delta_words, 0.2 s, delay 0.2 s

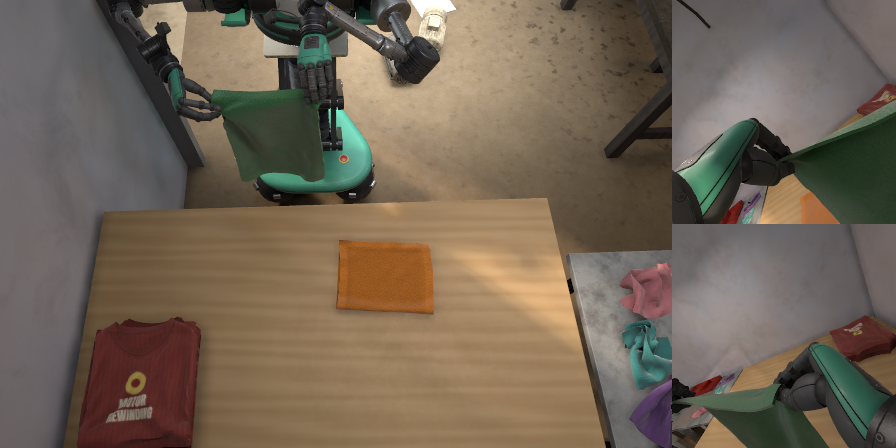R -289 959 725, 91 34 -23, -21 -10 -97, 0, tips 14 37 125, 22 51 126, 4 50 126, -13 47 122, -28 49 110. L -58 922 730, 8 81 -59, 4 58 81, 0, tips 16 -39 125, 22 -54 127, 4 -54 127, -13 -47 122, -28 -49 109. Base. Camera 2176, 0 92 40, 100 0 0

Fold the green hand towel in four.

R right 0t503519493i498490496m501495498r500501500l500500500 L right 0 close 1t501481493i498513495m501508496r500500500l500500500
